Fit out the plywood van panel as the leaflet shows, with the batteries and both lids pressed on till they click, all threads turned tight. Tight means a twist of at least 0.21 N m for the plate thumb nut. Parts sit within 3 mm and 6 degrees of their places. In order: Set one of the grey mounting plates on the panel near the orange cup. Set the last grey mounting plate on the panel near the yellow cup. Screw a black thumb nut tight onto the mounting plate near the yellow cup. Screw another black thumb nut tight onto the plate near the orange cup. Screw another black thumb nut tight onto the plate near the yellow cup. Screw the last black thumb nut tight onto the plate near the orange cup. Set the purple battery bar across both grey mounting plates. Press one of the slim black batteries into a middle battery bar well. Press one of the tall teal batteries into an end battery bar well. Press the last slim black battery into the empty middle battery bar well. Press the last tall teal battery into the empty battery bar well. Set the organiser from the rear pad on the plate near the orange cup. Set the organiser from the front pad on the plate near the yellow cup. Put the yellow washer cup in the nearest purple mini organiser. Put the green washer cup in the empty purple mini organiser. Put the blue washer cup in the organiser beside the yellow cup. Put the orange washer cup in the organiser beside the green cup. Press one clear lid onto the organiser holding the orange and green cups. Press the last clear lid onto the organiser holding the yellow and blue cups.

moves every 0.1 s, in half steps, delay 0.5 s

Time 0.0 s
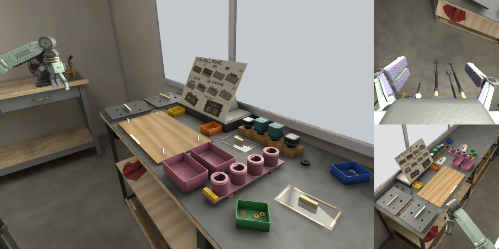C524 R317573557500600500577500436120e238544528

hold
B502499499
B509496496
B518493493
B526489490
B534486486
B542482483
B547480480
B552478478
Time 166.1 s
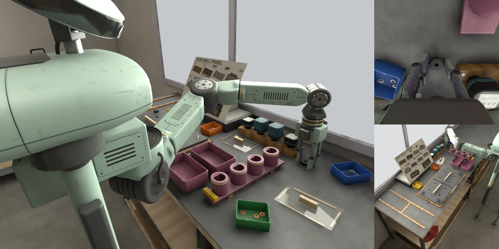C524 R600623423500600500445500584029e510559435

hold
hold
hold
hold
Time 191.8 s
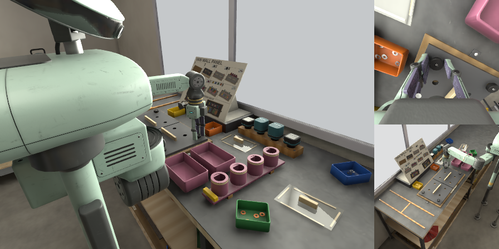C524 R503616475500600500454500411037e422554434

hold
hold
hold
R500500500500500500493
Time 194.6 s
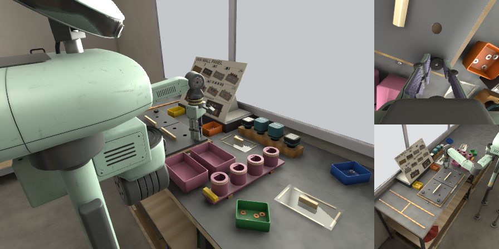C524 R503616475500600500577500564028e422569438

R500500500500612500500
R498500501500594500500
R500500500500550500500
R500500500500514500500
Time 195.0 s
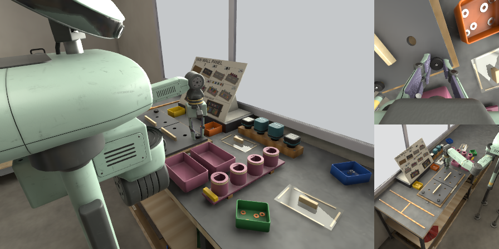C524 R503616475500600500599500485028e422570438

hold
hold
R500500500500500500510
R500500500500500500509
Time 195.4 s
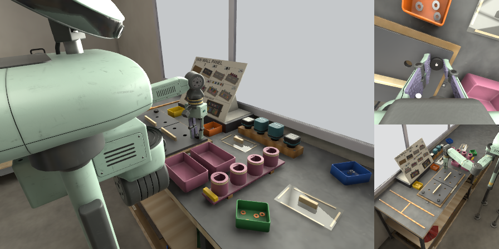C524 R503616475500600500571500430028e422570439

hold
hold
R500500500500482500500
R500500500500440500500
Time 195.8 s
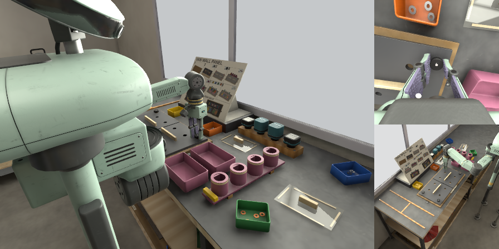C524 R503616475500600500570500428028e422570439

R500500500500404500500
R500500500500392500500
R500500500500390500500
R500500500500388500500
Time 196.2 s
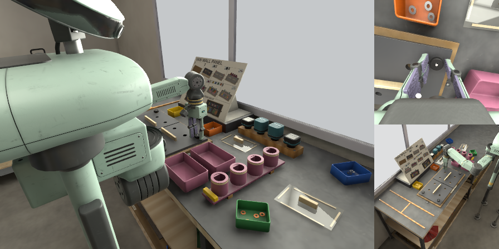C524 R503616475500600500573500432037e422570439

R500500500500390500500
R498500501500386500500
R500498500500386500500e501466491
R500500500500390500500
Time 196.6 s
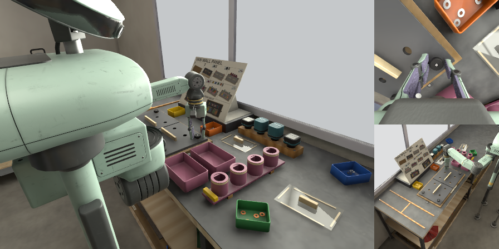C524 R503616475500600500600500503037e421566438

R500500500500388500500
R500500500500390500500
R500500500500390500500
R500500500500390500500e499498498
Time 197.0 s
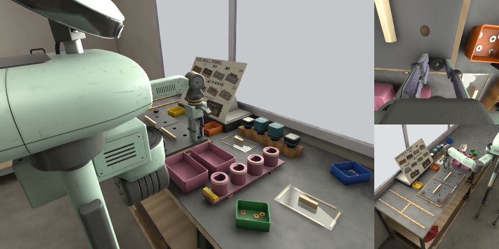C524 R503616475500600500565500576037e422560436

R500500500500388500500
R500500500500390500500e501492497
R500498500500390500500e498504501
R500500500500388500500e498504501
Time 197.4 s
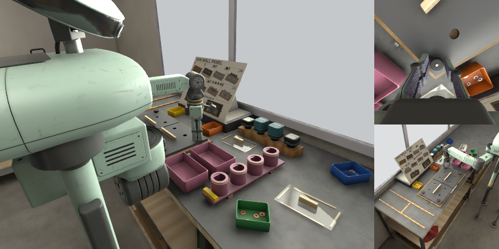C524 R503616475500600500486500599037e422554434

R500500500500388500500e498504501
R500500500500388500500e498504501
R500500500500386500500
R500500500501390502500e501504502
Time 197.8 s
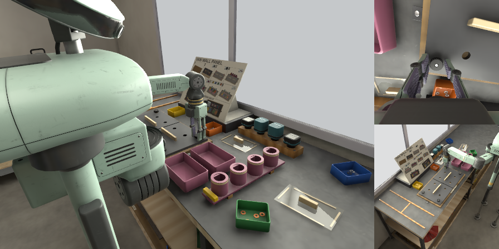C524 R503616475500600500417500556037e422554434

R500500500501390502500
R500502500500390500500e501494497
R500498500500408500500e497512503
R500498500500448500500
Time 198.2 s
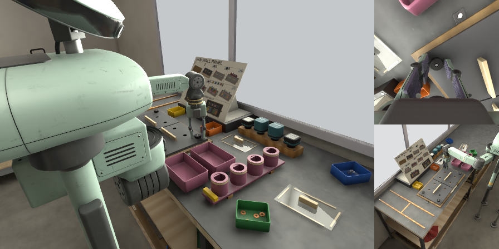C524 R503616475500600500407500464037e422553434

R500502500500484500500
hold
R500500500
R500500500500502500483
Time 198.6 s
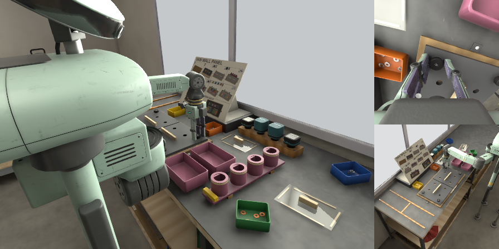C524 R503616475500600500453500411037e422555435

hold
R500500500500500500500
hold
hold
